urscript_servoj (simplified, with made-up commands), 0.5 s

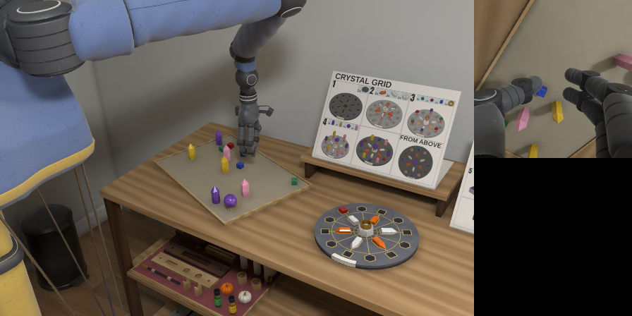R joints 93 22 -126 91 -56 2 -43, 782 -121 113, -1 -2 -100, -93 -37 1, 30, tips 0 -27 176, 15 26 178, -15 26 178. Torso joints 903. Base. Camera -411 -1238 981, 62 62 -48, 68 -73 -7
servoj([1.6262, 0.3865, -2.1983, 1.5849, -0.9826, 0.0394, -0.7526])
rq_move(205)
set_thumb([0.000, -0.027, 0.176])
set_index([0.015, 0.026, 0.178])
set_middle([-0.015, 0.026, 0.178])
set_torso([0.903])
set_base([0.000, 0.000, 0.0000])

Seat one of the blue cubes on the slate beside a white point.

servoj([1.5535, 0.2792, -2.2038, 1.4815, -0.9482, 0.0262, -0.8091])
set_base([0.000, 0.000, 0.0001])
